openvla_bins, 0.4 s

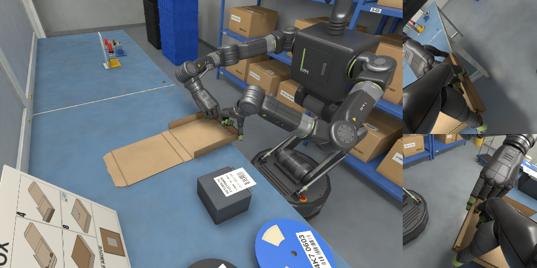R 56 -76 992, 23 65 73, 57 52 -64, 71, tips 15 -14 122, 13 100 125, 6 44 74, -10 41 66, -21 39 60. L 125 -18 921, -1 78 62, 43 57 -70, 72, tips 15 12 123, 19 -108 123, 6 -43 74, -10 -40 66, -22 -39 59. Base. Camera 1386, 2 -78 -62

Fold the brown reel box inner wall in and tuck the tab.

128 128 128 128 128 128 138 128 130 128 129 128 128 128 128 128 128 128 128 128 128 128 128 128 128 128 128 128 150 128 128 128 127 134 129 128 128 128 128 128 128 128 128 128 128 128 128
